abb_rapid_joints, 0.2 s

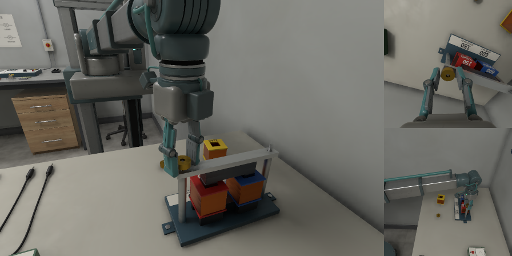R joints -9 96 165 165 0 -96 166, 825 129 154, 0 0 -100, -40 92 0, 36. Torso joints 610. Camera 1096 37 349, -84 33 -42, 36 93 2
MoveAbsJ [-9.4,96.0,164.7,164.7,0.1,-95.9,166.1], vmax, fine, tool0;
g_MoveTo 36.1;
Set_torso [609.6];

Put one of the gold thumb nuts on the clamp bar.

g_MoveTo 44.1;
